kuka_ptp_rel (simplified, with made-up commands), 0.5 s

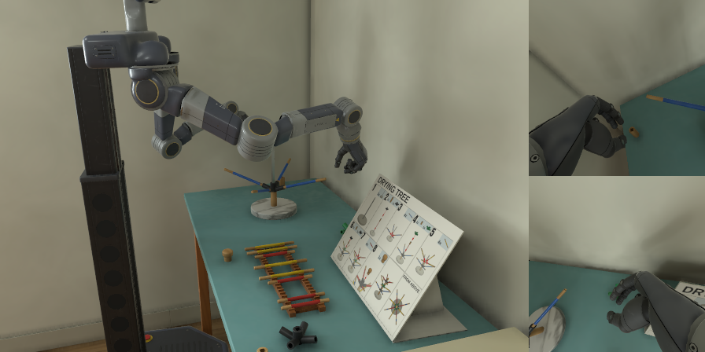R joints 23 68 -62 49 73 -72 36, 639 -101 258, -35 53 -77, 90 -4 -44, 18, tips 15 30 125, 24 64 126, 7 63 125, -10 40 66, -21 39 59. L joints 87 22 -56 94 35 -60 -14, 482 437 184, 21 -6 -98, -95 -24 -19, 18, tips 15 -30 124, 23 -63 126, 6 -64 126, -10 -40 66, -22 -40 59. Torso joints 690. Base. Camera 158 -1484 718, 15 94 -32, 99 -17 -3

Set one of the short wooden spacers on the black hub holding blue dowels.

R: GRIP(18.4)
L: PTP_REL {A1 -5.20, A2 4.63, A3 5.99, A4 -16.37, A5 6.23, A6 7.98, A7 10.96}
L: GRIP(18.6)
